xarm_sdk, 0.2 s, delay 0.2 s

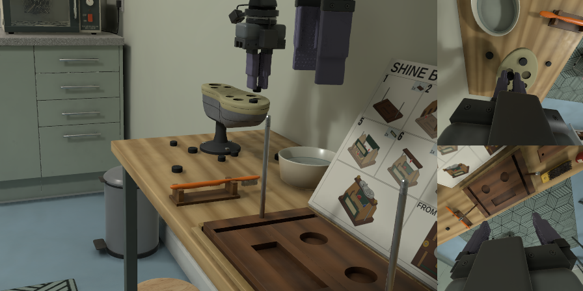R 299 -179 292, 0 0 -100, 0 -100 0, 94. L 319 334 185, 0 0 -100, -95 -32 0, 15. Base. Camera 137 -757 367, 9 96 -28, 100 -8 4
right.set_servo_cartesian([299.1, -179.1, 291.5, 180.0, 0.0, 0.0])
right.set_gripper_position(850)
left.set_servo_cartesian([318.9, 334.3, 184.8, 179.9, 0.0, -71.4])
left.set_gripper_position(138)
base.move(0.0, 0.0, 0.0)

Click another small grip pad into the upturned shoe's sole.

right.set_servo_cartesian([298.8, -179.0, 291.2, 180.0, 0.0, 0.0])
left.set_servo_cartesian([319.6, 334.6, 182.0, 180.0, 0.1, -71.4])
left.set_gripper_position(2)
base.move(-0.1, 0.0, 0.0)
